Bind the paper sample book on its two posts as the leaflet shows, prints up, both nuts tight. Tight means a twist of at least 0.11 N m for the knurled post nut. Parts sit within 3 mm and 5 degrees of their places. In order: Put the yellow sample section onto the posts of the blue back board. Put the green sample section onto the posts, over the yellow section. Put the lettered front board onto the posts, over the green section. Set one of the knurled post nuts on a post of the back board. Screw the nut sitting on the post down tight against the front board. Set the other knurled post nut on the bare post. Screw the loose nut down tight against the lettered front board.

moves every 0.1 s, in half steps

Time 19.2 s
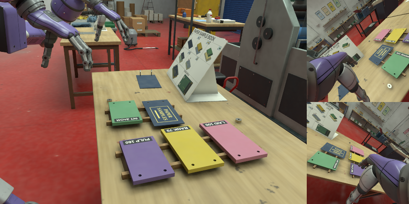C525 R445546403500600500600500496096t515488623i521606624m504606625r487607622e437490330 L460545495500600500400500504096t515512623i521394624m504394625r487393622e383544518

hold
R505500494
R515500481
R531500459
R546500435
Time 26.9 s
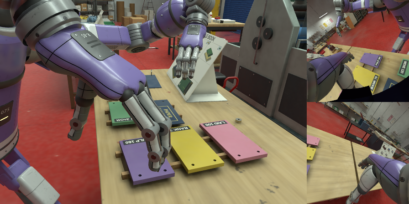C525 R489546312500600500595500470096t515488623i521606624m504606625r487607622e416514264 L526555420500600500530500595096t515533610i521374610m504374612r487373608e486541481

L502538474500528500500t500488509i500511509m500512509r500512510
L503544470502534500500t500491506i500506504m500505504r500505504
L503546466500536500500m500499500r500505503
L501548466500536500500t500501500i500504502m500501500
L501550466500538500500t500507495i500501501m500502501
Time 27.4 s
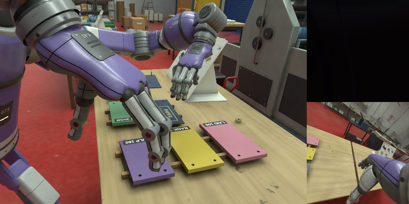C525 R489546312500600500595500470096t515488623i521606624m504606625r487607622e416514264 L527568411500600500559500581096t515523617i521384617m504382618r487384616e492547472

L503548466500538500500t500501499i500503502m500503502e522504461
L503548466500536500500t500496502i500499500m500500501e520498465
L503546466500536498500t500488505i500505502m500502500e520494465
L501548466500538498500t500499500i500501501m500501501e521498459
L501546466500536500500t500499500i500499500m500501500e519494458
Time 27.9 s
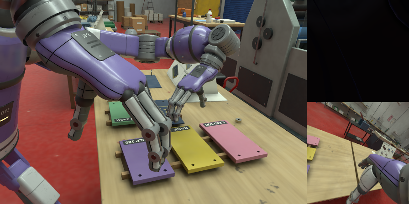C525 R489546312500600500595500470096t515488623i521606624m504606625r487607622e416514264 L528581402500600500583500556096t515520618i521386619m504385620r487384616e498547462

L501548466500536500500t500494502i500503501m500503501e517496454
L503544470500534500500t500502500i501500500m500500501e515498454
L502540472500532500500t500502499i500499500m500499500e513498457
L501530478500524498500i500498499e509498469
L500520486500514498500
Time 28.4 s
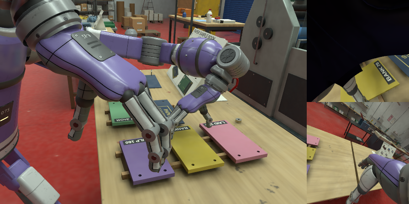C525 R489546312500600500595500470096t515488623i521606624m504606625r487607622e416514264 L528591395500600500595500532096t515521618i521385619m504384620r487384616e502547450

L501508494500506500500
L500504498500502500500
hold
hold
L500510500
L502522500
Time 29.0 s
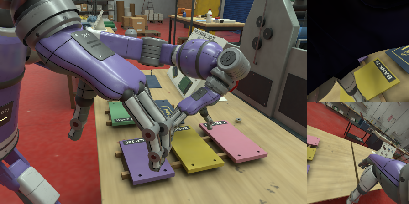C525 R489546312500600500595500470096t515488623i521606624m504606625r487607622e416514264 L528592395500600500595499530096t515521618i521385618m504384620r487384616e502547449

L502536500
L502544500
L500542500
L500528500498500500500
L500514500
